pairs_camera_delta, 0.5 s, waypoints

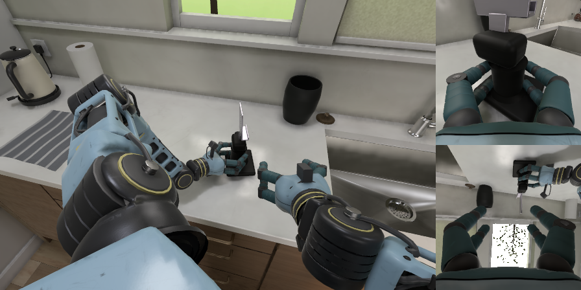R 138 58 465, 2 -24 97, -100 6 3, 69, tips 19 -43 131, 19 43 131, -19 43 131, -19 -43 131. L 68 34 790, 82 -25 51, 55 57 -60, 48, tips 18 32 130, 19 -32 131, -19 -33 131, -19 32 131. Camera 621, 0 -72 -69

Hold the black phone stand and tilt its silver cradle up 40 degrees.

R: position x=+0 y=+0 z=+0 grip=+1 thumb thumb_x=+0 thumb_y=+0 thumb_z=+0 index index_x=+0 index_y=+0 index_z=+0 middle middle_x=+0 middle_y=+0 middle_z=+0 ring ring_x=+0 ring_y=+0 ring_z=+0 | L: position x=-1 y=+0 z=+0 rotation rx=-0.1 ry=+0.0 rz=+0.0 grip=+10 thumb thumb_x=+0 thumb_y=+7 thumb_z=+0 index index_x=+0 index_y=-6 index_z=+0 middle middle_x=+0 middle_y=-6 middle_z=+0 ring ring_x=+0 ring_y=+7 ring_z=+0
